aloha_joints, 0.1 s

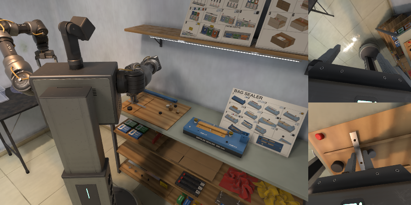R joints 85 20 -110 74 -67 1 94, 583 -203 29, 0 0 -100, 78 -62 0, 22. L joints 136 37 -135 93 -75 34 136, 534 381 358, 0 0 -100, 0 -100 0, 110. Torso joints 805. Base. Camera -819 -331 864, 86 -2 -52, -3 -100 -1
[2.375, 0.648, -2.352, 1.623, -1.314, 0.599, 2.374, 1.00, 1.476, 0.344, -1.928, 1.295, -1.173, 0.014, 1.645, 0.20, 0.805, 0.000, 0.000, 0.000]

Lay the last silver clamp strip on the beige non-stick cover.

[2.374, 0.648, -2.352, 1.623, -1.314, 0.599, 2.374, 1.00, 1.476, 0.343, -1.927, 1.291, -1.173, 0.020, 1.641, 0.20, 0.805, 0.000, 0.000, 0.000]
